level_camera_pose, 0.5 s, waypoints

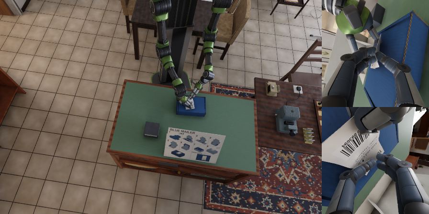R 330 1704 809, 65 69 -32, 63 -73 -28, 0, tips 0 -7 143, 12 10 147, -12 10 147. L 339 1680 890, -58 28 -76, -11 90 41, 0, tips 0 8 145, 12 -6 146, -12 -3 145. Base. Camera 1797, 5 90 43, 100 -5 0
R583926452565569468563427472000t500500500i500500500m500500500 L585920473442528424489590541000t500500500i500500500m500500500 B500500500

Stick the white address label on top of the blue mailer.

R583927452565569468563427472020t500480507 L586918478442528424489590541023t500515500i500487500m500485501
